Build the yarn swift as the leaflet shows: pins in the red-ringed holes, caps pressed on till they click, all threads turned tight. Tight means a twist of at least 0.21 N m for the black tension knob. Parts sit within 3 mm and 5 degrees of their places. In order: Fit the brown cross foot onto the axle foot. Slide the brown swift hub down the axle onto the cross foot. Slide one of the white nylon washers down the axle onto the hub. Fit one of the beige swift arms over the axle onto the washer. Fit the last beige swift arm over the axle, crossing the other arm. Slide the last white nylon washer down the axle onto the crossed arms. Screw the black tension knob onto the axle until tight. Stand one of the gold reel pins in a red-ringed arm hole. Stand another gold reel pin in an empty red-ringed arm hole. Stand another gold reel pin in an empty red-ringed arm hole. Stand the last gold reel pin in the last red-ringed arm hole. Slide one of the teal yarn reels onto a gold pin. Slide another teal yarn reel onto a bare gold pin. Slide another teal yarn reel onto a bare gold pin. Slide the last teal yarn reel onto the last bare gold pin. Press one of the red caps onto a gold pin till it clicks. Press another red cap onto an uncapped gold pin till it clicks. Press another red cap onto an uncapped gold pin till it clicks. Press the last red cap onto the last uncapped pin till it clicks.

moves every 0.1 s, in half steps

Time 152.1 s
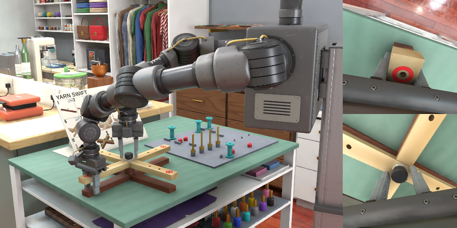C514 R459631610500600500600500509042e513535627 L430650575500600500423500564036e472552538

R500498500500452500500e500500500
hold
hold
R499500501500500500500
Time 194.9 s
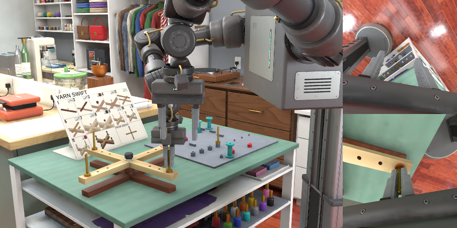C514 R496628579500600500598500481007e480530630 L503570471500600500401500517060e523481417

hold
hold
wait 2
R501492501
R501480501
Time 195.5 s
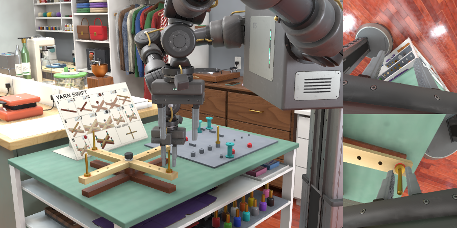C514 R496628579500600500598500481023e480530630 L503570471500600500401500517060e523481417

R500458500
R499436499
R500432503e497440500
R501444507
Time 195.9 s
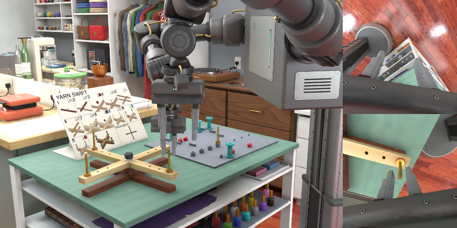C514 R496617579499600500598500481023e480521631 L503570471500600500401500517060e523481417

R503462525
R504478552
R507490583
R512496607
